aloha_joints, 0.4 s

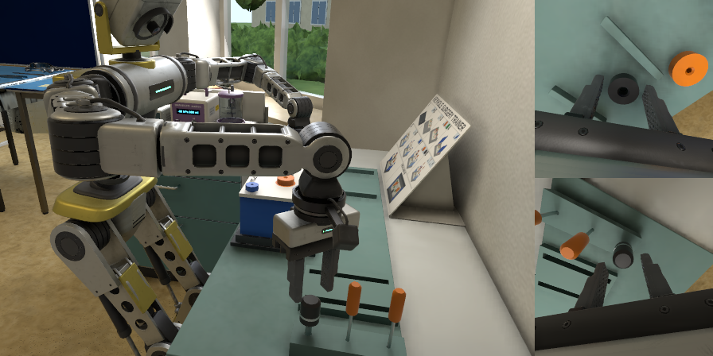R joints 96 52 -96 70 -86 89 -115, 528 -379 132, 0 0 -100, -74 -67 0, 44. L joints 90 65 -106 112 84 -75 -11, 394 294 34, 0 0 -100, -85 -53 0, 52. Torso joints 373. Base. Camera 567 -849 496, -21 90 -39, 97 24 2
[1.564, 1.142, -1.850, 1.952, 1.463, -1.306, -0.183, 0.47, 1.667, 0.915, -1.683, 1.222, -1.503, 1.553, -1.998, 0.40, 0.373, 0.000, 0.000, 0.000]

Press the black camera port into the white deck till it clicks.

[1.564, 1.142, -1.850, 1.952, 1.463, -1.305, -0.183, 0.00, 1.667, 0.915, -1.683, 1.222, -1.503, 1.553, -1.998, 0.40, 0.373, 0.000, 0.000, 0.000]
